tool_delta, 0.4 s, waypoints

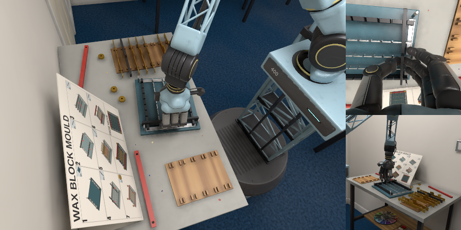R 77 749 432, 1 100 -5, 17 -5 -98, 4, tips 0 -17 176, 30 16 178, 0 9 176, -30 17 178. Camera 1610, 10 86 51, 99 -11 0

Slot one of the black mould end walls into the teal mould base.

R500499502500500500517t500490499i500500500m500509499r500500499
